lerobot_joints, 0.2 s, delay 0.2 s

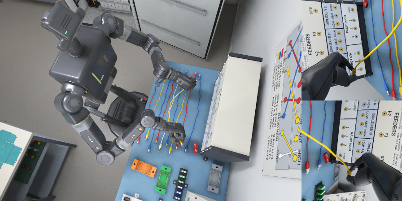R joints 33 32 -38 117 1 -80 -12, 532 -217 182, 50 -59 -64, 78 63 3, 3, tips 14 34 125, 16 58 126, 6 45 64, -10 42 57, -22 42 51. L joints 34 22 -47 114 -8 -83 -9, 520 130 162, 53 57 -63, -74 67 -3, 2, tips 14 -35 124, 16 -60 126, 7 -45 64, -10 -43 57, -22 -41 52. Torso joints 388. Base. Camera 529 -346 1150, -21 29 -93, 95 29 -12
{"right_j1.pos": 33.2, "right_j2.pos": 31.7, "right_j3.pos": -38.4, "right_j4.pos": 116.6, "right_j5.pos": 1.0, "right_j6.pos": -79.8, "right_j7.pos": -11.8, "right_grip.pos": 3, "right_thumb_x.pos": 14.1, "right_thumb_y.pos": 33.6, "right_thumb_z.pos": 124.7, "right_index_x.pos": 16.2, "right_index_y.pos": 57.6, "right_index_z.pos": 126.3, "right_middle_x.pos": 6.5, "right_middle_y.pos": 45.0, "right_middle_z.pos": 64.0, "right_ring_x.pos": -9.8, "right_ring_y.pos": 42.3, "right_ring_z.pos": 57.0, "right_little_x.pos": -22.1, "right_little_y.pos": 41.9, "right_little_z.pos": 51.4, "left_j1.pos": 34.1, "left_j2.pos": 21.7, "left_j3.pos": -47.3, "left_j4.pos": 114.0, "left_j5.pos": -8.0, "left_j6.pos": -82.8, "left_j7.pos": -9.2, "left_grip.pos": 2, "left_thumb_x.pos": 13.8, "left_thumb_y.pos": -35.2, "left_thumb_z.pos": 124.3, "left_index_x.pos": 15.7, "left_index_y.pos": -59.5, "left_index_z.pos": 125.7, "left_middle_x.pos": 6.7, "left_middle_y.pos": -45.1, "left_middle_z.pos": 64.2, "left_ring_x.pos": -10.3, "left_ring_y.pos": -42.6, "left_ring_z.pos": 56.9, "left_little_x.pos": -21.9, "left_little_y.pos": -41.2, "left_little_z.pos": 51.7, "t1.pos": 387.5, "forward.pos": 0.0, "left.pos": 0.0, "turn_left.pos": 0.0}

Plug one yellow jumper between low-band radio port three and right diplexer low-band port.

{"right_j1.pos": 36.9, "right_j2.pos": 34.7, "right_j3.pos": -39.5, "right_j4.pos": 116.4, "right_j5.pos": 16.8, "right_j6.pos": -69.4, "right_j7.pos": -23.0, "right_grip.pos": 0, "right_thumb_x.pos": 16.2, "right_thumb_y.pos": 46.2, "right_thumb_z.pos": 120.7, "right_index_x.pos": 18.2, "right_index_y.pos": 44.7, "right_index_z.pos": 121.8, "right_middle_x.pos": 6.5, "right_middle_y.pos": 45.0, "right_middle_z.pos": 63.0, "right_ring_x.pos": -9.8, "right_ring_y.pos": 43.2, "right_ring_z.pos": 56.0, "right_little_x.pos": -21.4, "right_little_y.pos": 41.5, "right_little_z.pos": 51.0, "left_j1.pos": 34.6, "left_j2.pos": 28.3, "left_j3.pos": -47.7, "left_j4.pos": 115.9, "left_j5.pos": 6.7, "left_j6.pos": -68.8, "left_j7.pos": -18.6, "left_grip.pos": 0, "left_thumb_x.pos": 14.7, "left_thumb_y.pos": -43.0, "left_thumb_z.pos": 122.2, "left_index_x.pos": 16.9, "left_index_y.pos": -51.1, "left_index_z.pos": 123.2, "left_middle_x.pos": 6.7, "left_middle_y.pos": -45.1, "left_middle_z.pos": 63.9, "left_ring_x.pos": -10.4, "left_ring_y.pos": -42.7, "left_ring_z.pos": 56.8, "left_little_x.pos": -21.2, "left_little_y.pos": -41.6, "left_little_z.pos": 51.1, "t1.pos": 387.6, "forward.pos": 0.1, "left.pos": -0.1, "turn_left.pos": 0.0}
